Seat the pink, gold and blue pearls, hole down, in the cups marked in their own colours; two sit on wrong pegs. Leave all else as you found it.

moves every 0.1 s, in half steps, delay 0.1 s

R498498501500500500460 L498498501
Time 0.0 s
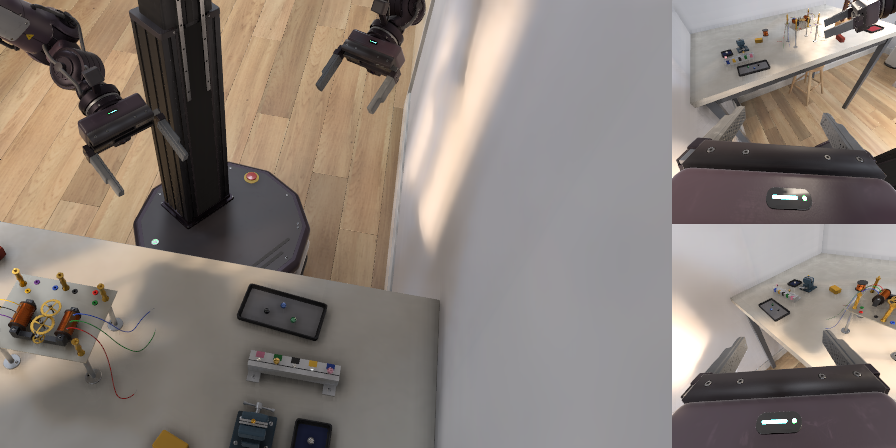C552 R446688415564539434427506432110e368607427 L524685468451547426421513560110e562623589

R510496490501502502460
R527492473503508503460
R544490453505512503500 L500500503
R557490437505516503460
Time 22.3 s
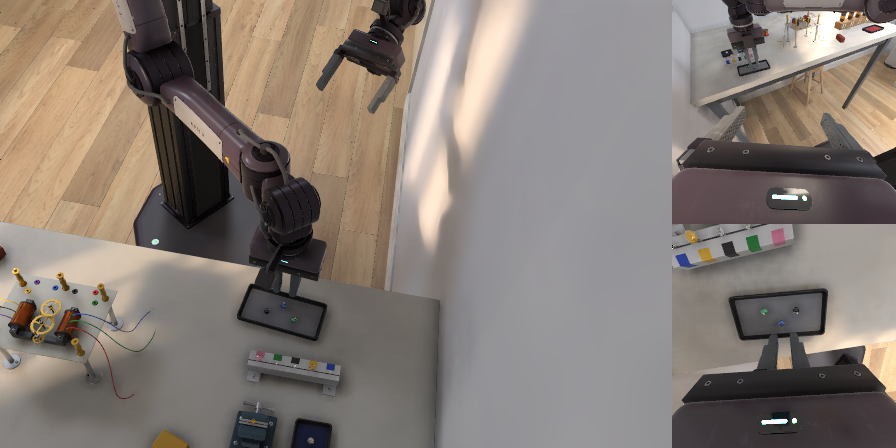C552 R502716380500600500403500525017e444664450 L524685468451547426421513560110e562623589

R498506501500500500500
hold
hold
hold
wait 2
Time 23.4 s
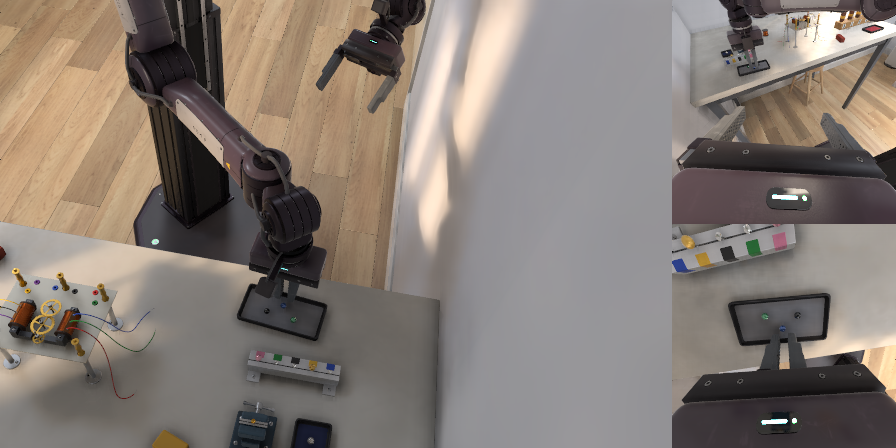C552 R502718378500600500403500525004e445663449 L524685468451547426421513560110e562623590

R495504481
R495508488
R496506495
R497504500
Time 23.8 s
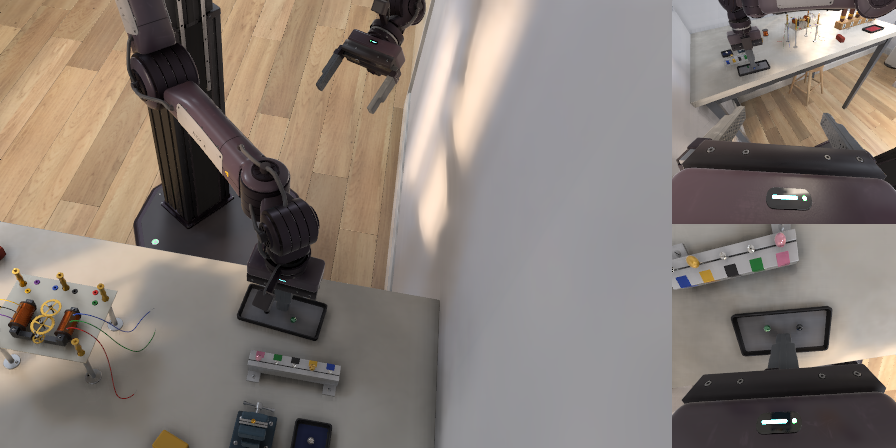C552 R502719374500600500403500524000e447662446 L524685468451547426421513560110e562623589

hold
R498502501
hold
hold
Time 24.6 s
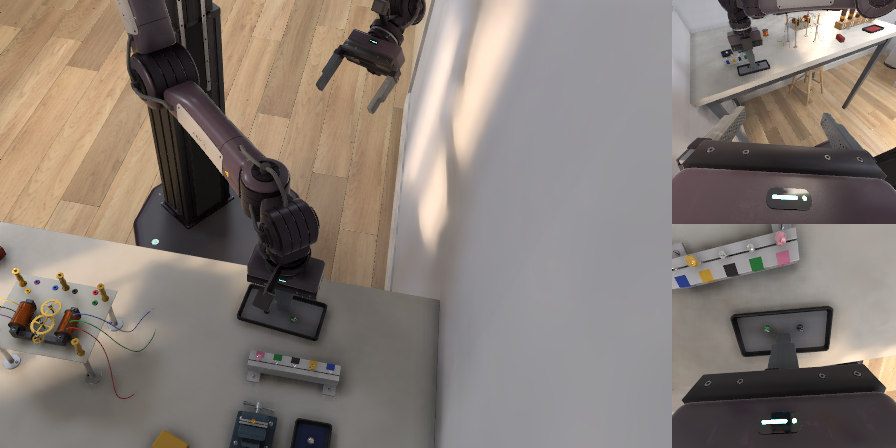C552 R502720375500600500403500524000e447662446 L524685468451547426421513560110e562623589

R501500514
R500500513
R500500513
R503500513
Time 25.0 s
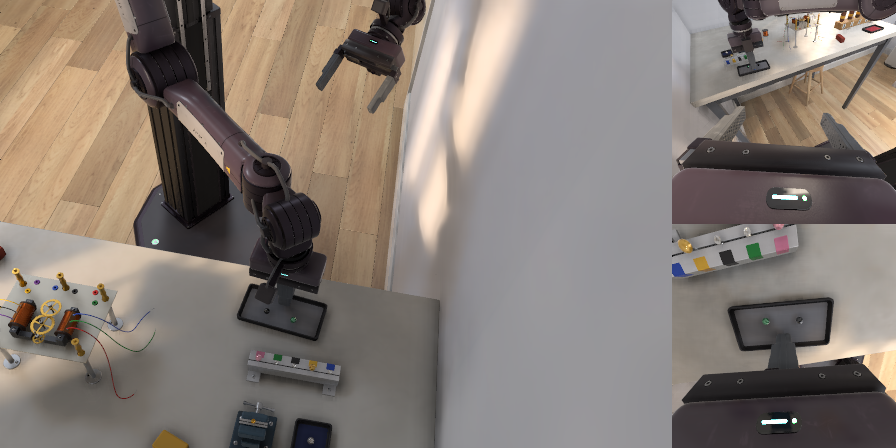C552 R502720377500600500403500525000e446662448 L524685468451547426421513560110e562623589

R502500512
hold
hold
R498498501
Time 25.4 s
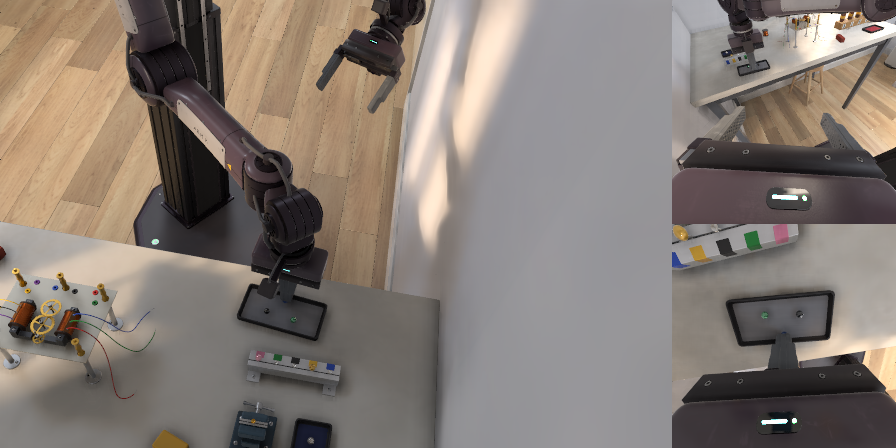C552 R503720379500600500403500525000e445663449 L524685468451547426421513560110e562623589

R498494501
R498492501
R498490501
hold
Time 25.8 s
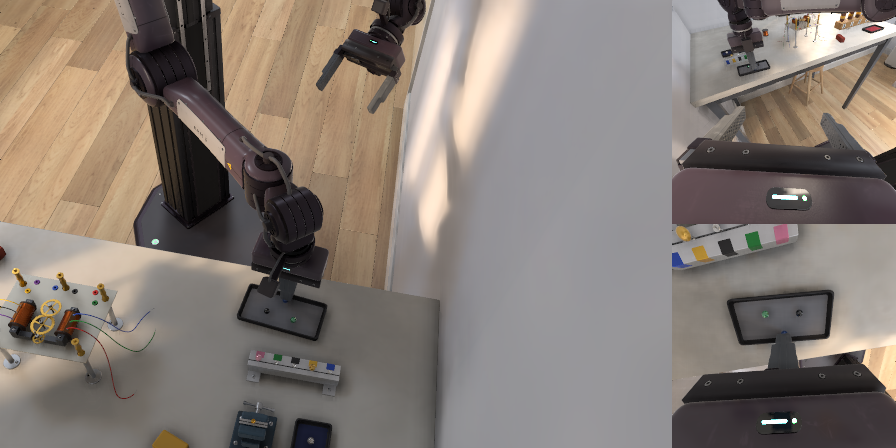C552 R503719379500600500403500525000e445663449 L524685468451547426421513560110e562623589

hold
hold
R496498495500500500516
R496498493
R495500491
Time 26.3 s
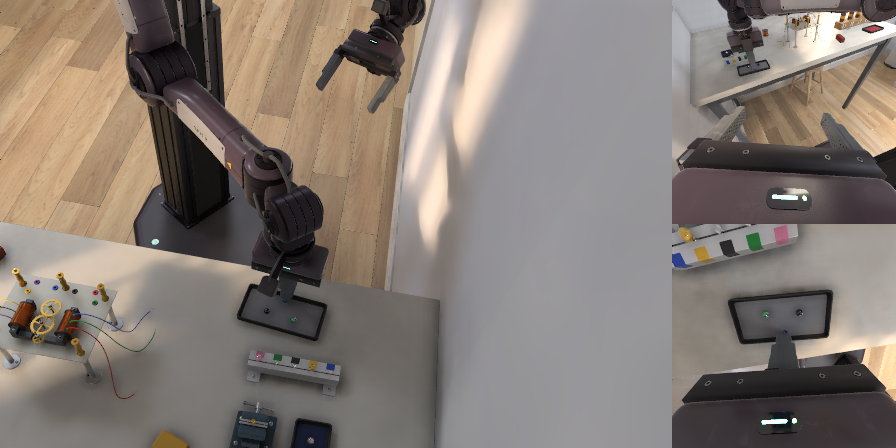C552 R503718379500600500403500524000e445663449 L524685468451547426421513560110e562623590

R495500491
R495500494
R497502497
R497502500
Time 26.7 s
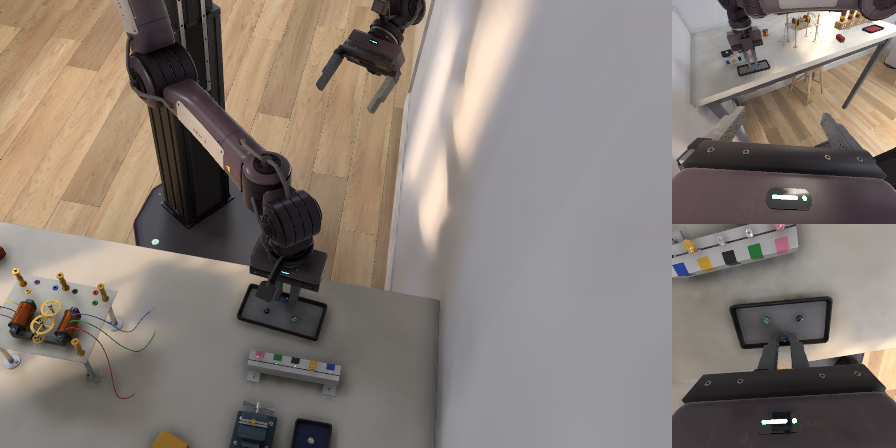C552 R502719377500600500403500525016e446662448 L524685468451547426421513560110e562623590

R497504500
R497508500
R498508501
R498508501
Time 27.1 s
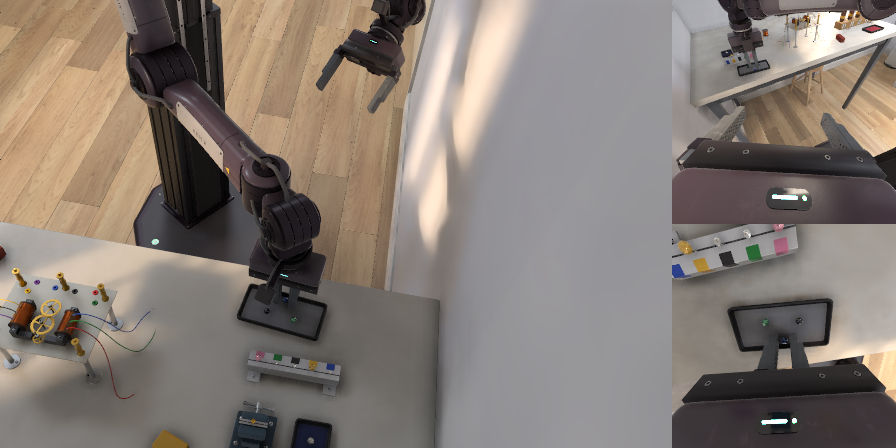C552 R502720377500600500403500525016e446662448 L524685468451547426421513560110e562623590

R498508501
R498504501
hold
R498500501
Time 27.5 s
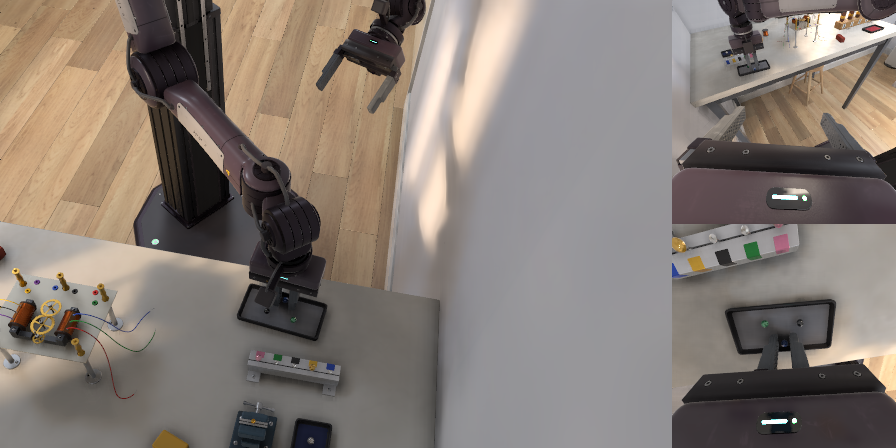C552 R502722377500600500403500525016e446662448 L524685468451547426421513560110e562623590

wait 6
R498498501500500500484
hold
hold
hold
hold
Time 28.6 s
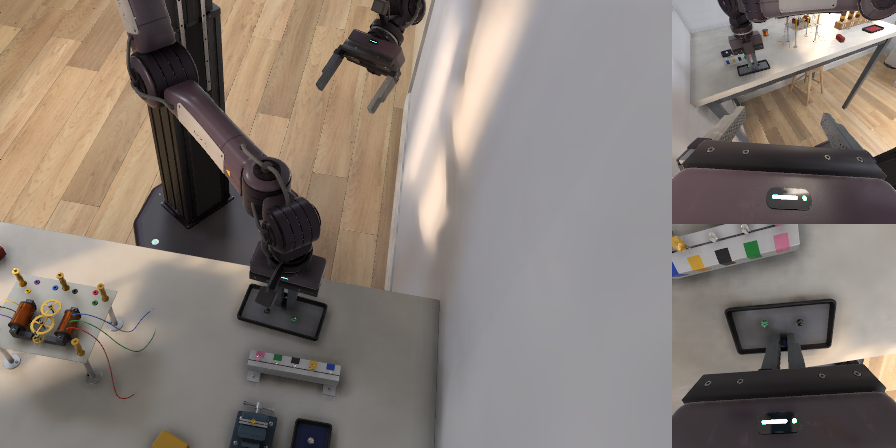C552 R502722377500600500403500524009e446662448 L524685468451547426421513560110e562623590

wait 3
R497494500
R499486498499500498500
R502470493492498499500
R505458488483494498500
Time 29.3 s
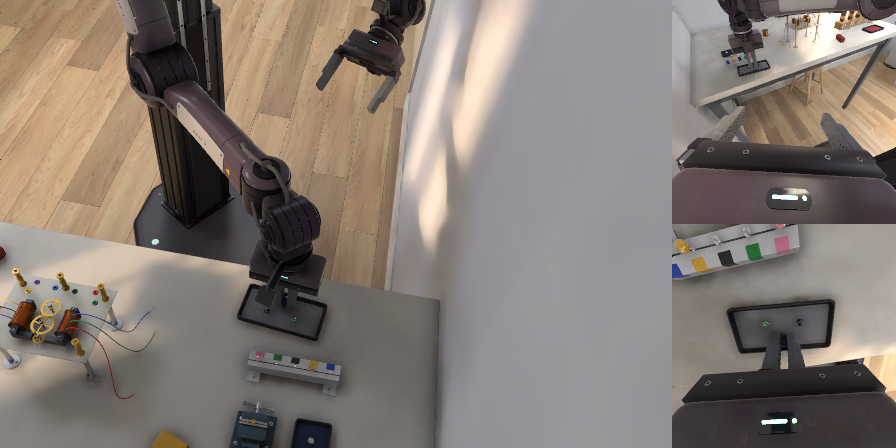C552 R502720377500600500403500525009e446662448 L524685468451547426421513560110e562623590

R509456477475490498500
R515462467470488499500
R519470461467488498500
R523476458467486498500e485494476
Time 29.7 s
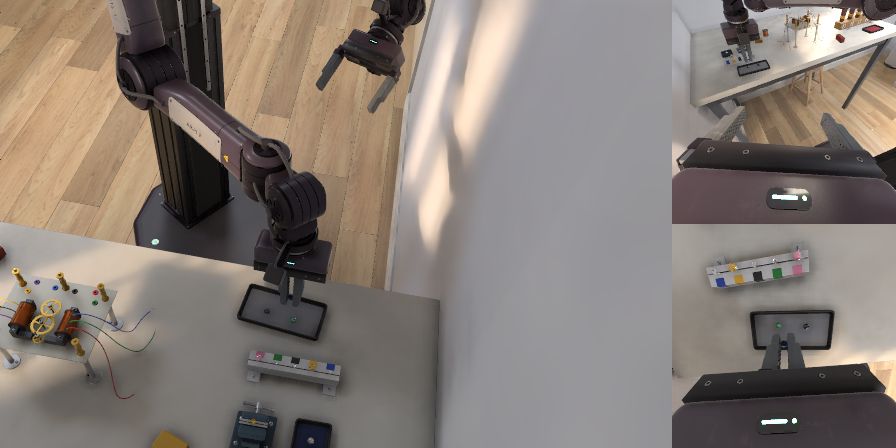C552 R505712372502598482402505517009e440663446 L524685468451547426421513560110e562623590

R523480455466486499500
R523482455466488499500
R523486455467488501500
R523490455466488502500
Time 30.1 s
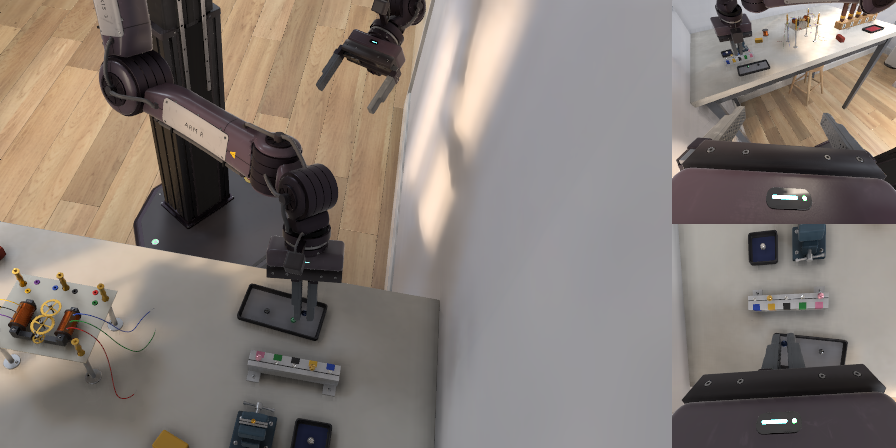C552 R511707362505591458400508506009e436661440 L524685468451547426421513560110e562623589

R524494454466490502500
R524498457467490504500
R524500457465490505500
R521504459467490504500e521482475
